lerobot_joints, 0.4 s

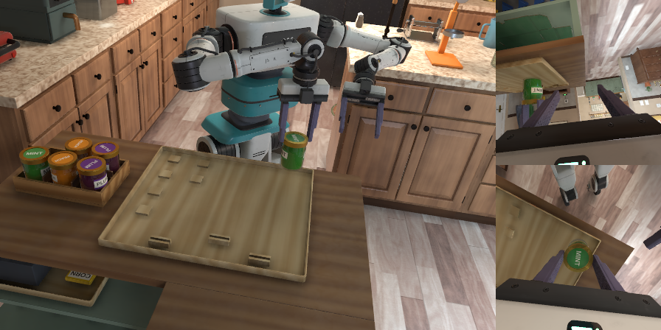R joints 97 42 -79 108 100 -103 94, 421 -172 1055, 0 0 -100, 45 89 0, 70. L joints 72 57 -81 134 39 -41 47, 477 36 1049, 60 -65 -47, 73 68 0, 95. Torso joints 388. Base. Camera 1176 -938 1636, -66 52 -54, 58 81 8
{"right_j1.pos": 96.6, "right_j2.pos": 42.0, "right_j3.pos": -79.3, "right_j4.pos": 107.9, "right_j5.pos": 99.8, "right_j6.pos": -102.8, "right_j7.pos": 94.4, "right_grip.pos": 55, "left_j1.pos": 72.4, "left_j2.pos": 56.6, "left_j3.pos": -80.5, "left_j4.pos": 133.6, "left_j5.pos": 39.1, "left_j6.pos": -41.3, "left_j7.pos": 47.1, "left_grip.pos": 74, "t1.pos": 388.3, "forward.pos": 0.0, "left.pos": 0.0, "turn_left.pos": 0.0}

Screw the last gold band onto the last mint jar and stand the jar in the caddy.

{"right_j1.pos": 100.2, "right_j2.pos": 43.5, "right_j3.pos": -79.3, "right_j4.pos": 108.2, "right_j5.pos": 102.7, "right_j6.pos": -104.3, "right_j7.pos": 55.5, "right_grip.pos": 47, "left_j1.pos": 73.0, "left_j2.pos": 51.6, "left_j3.pos": -81.6, "left_j4.pos": 133.4, "left_j5.pos": 39.7, "left_j6.pos": -41.6, "left_j7.pos": 45.8, "left_grip.pos": 74, "t1.pos": 387.9, "forward.pos": 0.0, "left.pos": 0.0, "turn_left.pos": 0.0}
